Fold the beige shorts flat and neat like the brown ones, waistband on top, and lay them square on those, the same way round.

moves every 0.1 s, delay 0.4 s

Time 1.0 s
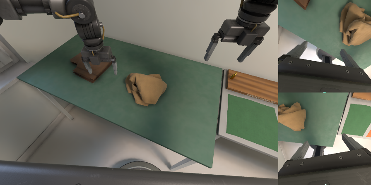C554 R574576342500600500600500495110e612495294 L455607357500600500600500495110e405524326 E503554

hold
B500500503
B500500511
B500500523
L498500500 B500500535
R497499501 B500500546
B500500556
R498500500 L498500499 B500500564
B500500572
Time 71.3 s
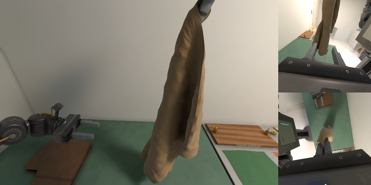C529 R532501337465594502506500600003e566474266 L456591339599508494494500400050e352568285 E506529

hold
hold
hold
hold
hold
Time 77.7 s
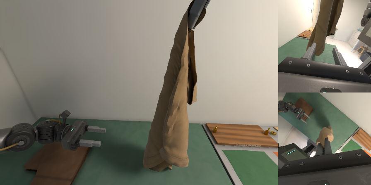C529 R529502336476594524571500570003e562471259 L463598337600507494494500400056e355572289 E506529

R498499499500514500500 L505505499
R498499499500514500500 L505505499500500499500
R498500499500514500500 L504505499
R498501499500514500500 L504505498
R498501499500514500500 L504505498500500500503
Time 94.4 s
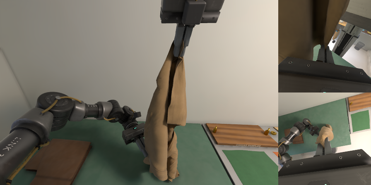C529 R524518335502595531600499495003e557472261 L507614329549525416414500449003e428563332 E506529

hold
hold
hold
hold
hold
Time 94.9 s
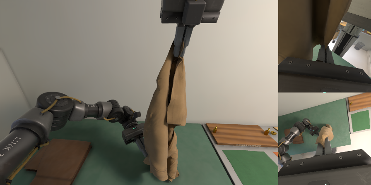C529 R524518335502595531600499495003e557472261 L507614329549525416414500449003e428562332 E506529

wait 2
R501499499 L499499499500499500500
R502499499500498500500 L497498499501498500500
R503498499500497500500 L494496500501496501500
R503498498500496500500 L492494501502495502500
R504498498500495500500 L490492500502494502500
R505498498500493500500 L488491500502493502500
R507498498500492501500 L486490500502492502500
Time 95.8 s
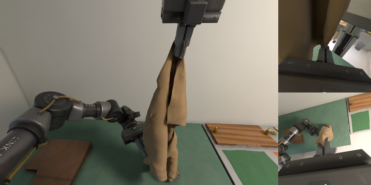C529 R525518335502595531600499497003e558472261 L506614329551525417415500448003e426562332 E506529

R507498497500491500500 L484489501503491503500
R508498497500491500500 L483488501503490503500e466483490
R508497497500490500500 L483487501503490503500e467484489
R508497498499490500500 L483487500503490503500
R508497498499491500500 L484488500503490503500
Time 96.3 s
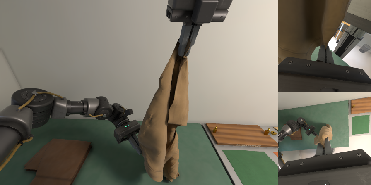C529 R527517334498595530600500508003e562471260 L500610329559530425422499438003e414558330 E506529

R508498498500491500500 L483488501503490504500
R507498497500490500500 L483488501503490503500
R507497497500490500500 L485487500503490503500
R507497497500491501500 L485487499503490503500
R507498497500491501500 L485486500503490503500
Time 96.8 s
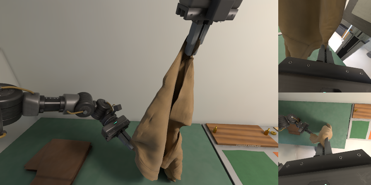C529 R532517333493596528597500526003e570471259 L491603329570538440436498424003e394550323 E506529

R508498497500490500500 L486485500503491504500
R508497497500490500500 L487485500503492505500
R507497497500490500500 L487484500503492506500e485480484
R506498496500491500500 L488484499503493507500
R507498496500491500500 L488482499503494508500
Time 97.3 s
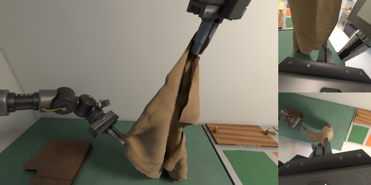C529 R535516332487596526591500542003e575471258 L483596330577546455450500413003e381544315 E506529

R507498496500490500500e506501501 L489481499503494509500
R507498496500490500500e505501502 L490481499503494509500
R506498497500490500500e504501501 L491481499502494508500
R506497497500491500500e504500500 L491481499502494508500
R506497496500491500500 L490481498503494508500
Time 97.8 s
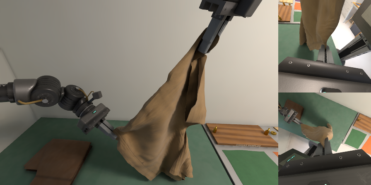C529 R539515330484596524583500555003e578471256 L477588329576556466460499408003e375536308 E506529

R506498495500490499500 L490481498503494508500
R507498495500490499500 L491480499503493508500
R506498496500490500500 L491480499503493509500
R506498496500491500500 L491481499503494509500
R506498496500491500500 L492481498502494509500
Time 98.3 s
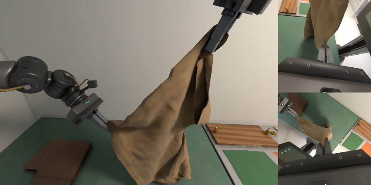C529 R542514328480596520571500570003e581471256 L472578329569569478472498404003e372524300 E506529

R507498496500490500500 L493481498502494508500
R507498496499490500500e501500501 L493480498502495508500
R506498496500490500500e500500501 L494481498502496508500
R506499496500491500500 L495481499501497508500
R507499496500491499500 L495481499501498508500e514476491
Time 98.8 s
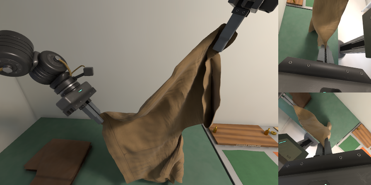C529 R545513327477596516558500581003e582471254 L467568328560580489483499401003e373514295 E506529

R507499496500490499500 L495480499501499508500
R506499496500490500500 L496481498501499508500
R506500496500491500500 L497481498501498508500
R506500496500491500500 L497481498501498508500
R506500496500490500500e497500500 L497481498501498508500
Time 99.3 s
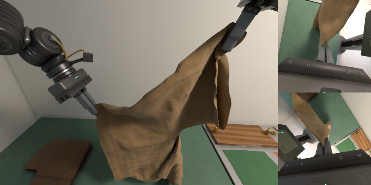C529 R548513325476596512544500590003e582470253 L465558328548587494488500401003e379502290 E506529

R506499495500490500500e496500500 L497481498501498508500
R506499496500491500500e496499499 L496480498501499508500
R506499496500491499500e496497496 L496480499501499508500
R506500496500490499500 L497481498501498508500
R506500496500491500500 L498483498501498508500
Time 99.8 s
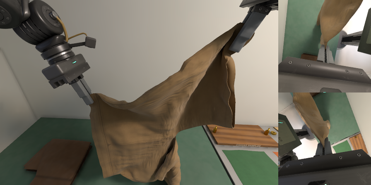C529 R552513323474596507528500596003e582470253 L463549327536593497491500400003e388492286 E506529

R505499497500492500500 L498485499500499507500
R505499498500494500500e493500503 L498487500500499505500
R503499498500495500500e490501507 L498489499500499504500
R500500498500496500500e495501505 L497492499501499503500
R499500498500497500500e499500500 L498495500501499502500
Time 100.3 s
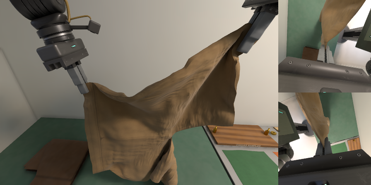C529 R554513321474596503512500599003e580469251 L461540326523597498493500400003e399482280 E506529

Re502500498 L499497499
L501498499500500501500
hold
hold
L499500500
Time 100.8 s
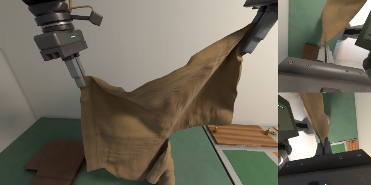C529 R555513320474596502506500600003e579469252 L461536326518598499494500400003e404478277 E506529

hold
hold
L499499499
hold
hold
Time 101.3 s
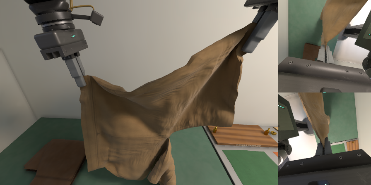C529 R555513320474596502506500600003e579469252 L461536326517598499494500400003e405478277 E506529

hold
hold
hold
hold
hold
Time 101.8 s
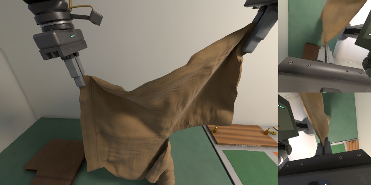C529 R555513320474596502506500600003e579469252 L460536326517598499494500400003e404478277 E506529

hold
hold
hold
hold
hold
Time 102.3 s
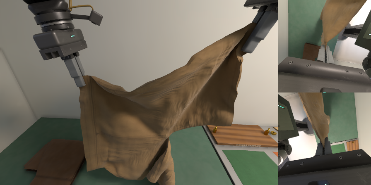C529 R555513320474596502506500600003e579469252 L460536326517598499494500400003e404478277 E506529

hold
hold
hold
hold
hold
hold
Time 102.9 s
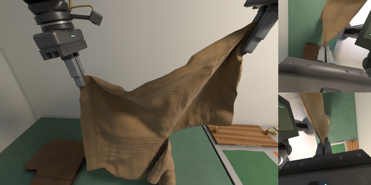C529 R555513320474596502506500600003e579469252 L460536326517598499494500400003e404478277 E506529

hold
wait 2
E499504
E496523
E492552
E489578
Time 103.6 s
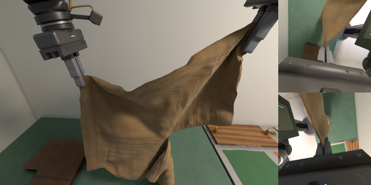C529 R555513320474596502506500600003e579469252 L460536326517598499494500400003e404478277 E506529

E488586
E490570
hold
hold
hold
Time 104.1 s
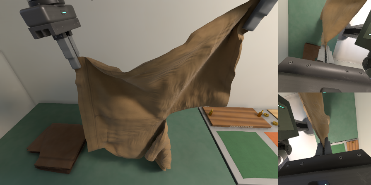C538 R553509323474596501504500600003e578466255 L458532326517598500497500400003e403474276 E504538

hold
hold
hold
hold
hold
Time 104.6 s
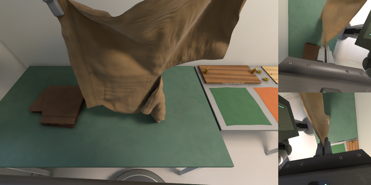C552 R549504328473596500500500600003e577461261 L454527327517598500500500400003e401469275 E502552

B500500499
B500500490
B500500474
L501500500 B500500455
R504500499 B500500441
L504499500 B500500433
B500500432
L501499499 B500500439
B500500450
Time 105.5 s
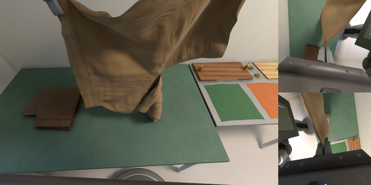C552 R549504328474597500500500600003e579461259 L454527328518598500501500400003e403469277 E502552

B500500466
R497499500 B500500485
L497500499
hold
hold
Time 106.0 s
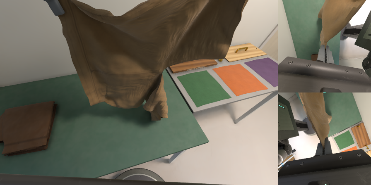C552 R550504328473596500500500600003e577461261 L455527328517599500501500400003e401469275 E502552

L500499500
hold
R501500500
hold
hold
